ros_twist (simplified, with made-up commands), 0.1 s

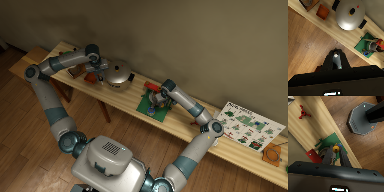R 583 -57 278, 0 0 -100, -77 64 0, 27. L 501 377 410, 0 0 -100, 71 -71 0, 27. Base. Camera 44 -126 1411, 42 17 -89, 45 -89 5

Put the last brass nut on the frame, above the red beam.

right_twist: {linear: {x: 0.030, y: -0.002, z: 0.009}, angular: {x: -0.01, y: 0.01, z: 0.61}}
right_gripper: {position: 0.000}
left_twist: {linear: {x: 0.000, y: 0.008, z: -0.003}, angular: {x: 0.00, y: 0.00, z: 0.00}}
left_gripper: {position: 0.020}
cmd_vel: {linear: {x: 0.000, y: 0.000}, angular: {z: 0.00}}
